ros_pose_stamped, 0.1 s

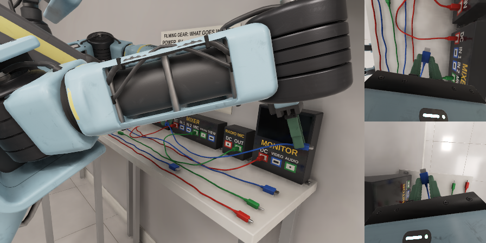R 571 -416 143, 11 -35 -93, -96 -30 0, 19. L 552 68 84, 8 36 -93, 98 -22 0, 19. Base. Camera 20 -603 309, 65 71 -25, 75 -66 5
right_pose: {position: {x: 0.5709, y: -0.4155, z: 0.1427}, orientation: {x: 0.791, y: -0.583, z: 0.151, w: 0.110}}
right_gripper: {position: 0.0188}
left_pose: {position: {x: 0.5516, y: 0.0682, z: 0.0840}, orientation: {x: -0.766, y: -0.615, z: -0.144, w: 0.117}}
left_gripper: {position: 0.0188}
base: {forward: 0.0000, left: 0.0000, turn_left: 0.000}

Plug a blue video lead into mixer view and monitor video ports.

right_pose: {position: {x: 0.5732, y: -0.4087, z: 0.1417}, orientation: {x: 0.833, y: -0.519, z: 0.164, w: 0.098}}
right_gripper: {position: 0.0001}
left_pose: {position: {x: 0.5590, y: 0.0555, z: 0.0960}, orientation: {x: -0.815, y: -0.549, z: -0.153, w: 0.104}}
left_gripper: {position: 0.0000}
base: {forward: 0.0000, left: 0.0001, turn_left: 0.000}
